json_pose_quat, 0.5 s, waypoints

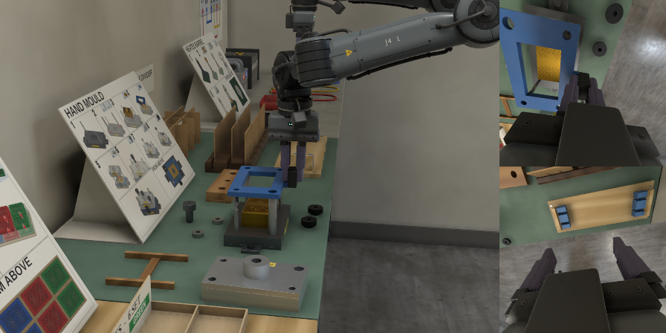R 250 -200 283, 0 0 -100, 0 -100 0, 94. L 235 263 126, 0 0 -100, -100 1 0, 18. Base. Camera 148 1473 536, 13 -94 -31, -99 -14 1
{"right": {"position": [0.250, -0.200, 0.283], "rotation": [0.000, 1.000, 0.000, 0.000], "gripper": 0.094}, "left": {"position": [0.235, 0.263, 0.126], "rotation": [0.001, 0.702, -0.712, 0.000], "gripper": 0.018}, "base": [0.000, 0.000, 0.000]}

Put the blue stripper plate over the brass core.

{"right": {"position": [0.250, -0.199, 0.284]}, "left": {"position": [0.234, 0.263, 0.117], "rotation": [0.000, 0.702, -0.712, 0.002], "gripper": 0.000}}
